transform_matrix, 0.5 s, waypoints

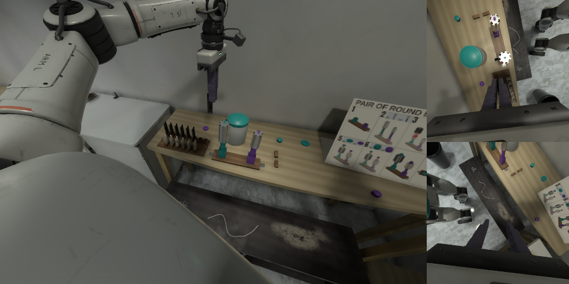R 442 -263 328, 9 28 -96, 95 -32 0, 51. L 538 366 292, 0 0 -100, -97 -26 0, 6. Base. Head 38 46. Camera 133 49 576, 55 43 -72, 61 -79 0
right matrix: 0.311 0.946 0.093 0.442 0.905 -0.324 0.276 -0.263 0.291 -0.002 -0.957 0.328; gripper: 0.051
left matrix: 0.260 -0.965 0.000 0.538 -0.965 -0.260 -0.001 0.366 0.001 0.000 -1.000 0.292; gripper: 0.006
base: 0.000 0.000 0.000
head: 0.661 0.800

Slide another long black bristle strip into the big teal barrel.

right matrix: 0.310 0.946 0.093 0.443 0.905 -0.324 0.277 -0.263 0.292 -0.002 -0.956 0.328
left matrix: 0.870 -0.493 -0.004 0.554 -0.493 -0.870 0.001 0.289 -0.004 0.001 -1.000 0.305; gripper: 0.000
head: 0.659 0.800
